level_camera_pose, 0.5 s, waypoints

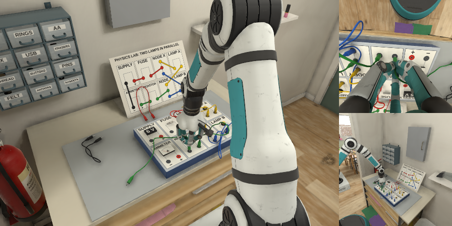R 84 703 689, 0 100 0, -96 0 29, 4, tips 0 -10 148, 11 -3 148, 5 7 146, -7 9 148, -10 -3 147. Base. Camera 811, 1 63 77, 100 -1 0
R521676422500600500404500529004t500500500i500500500m500500500r500500500l500500500 B500500500

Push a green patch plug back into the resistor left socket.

R522677421500600500404500529000t500506496i495502497m497494497r506494495l507503496
